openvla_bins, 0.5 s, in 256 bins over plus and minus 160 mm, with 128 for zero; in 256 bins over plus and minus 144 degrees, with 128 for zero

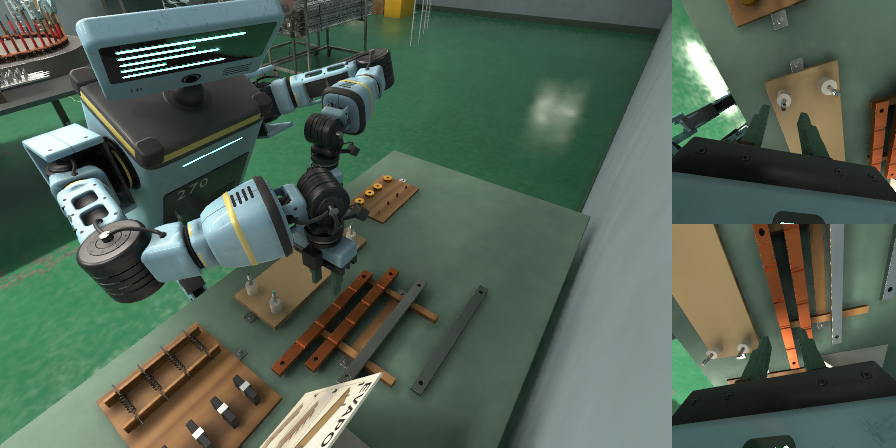R -19 114 703, 1 77 64, 79 39 -48, 38. L -23 -54 949, 2 76 65, 36 60 -71, 40. Base. Camera 674, -2 -76 -65

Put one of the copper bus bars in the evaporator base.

128 138 138 128 128 128 88 128 128 128 128 128 128 93 128 128 128
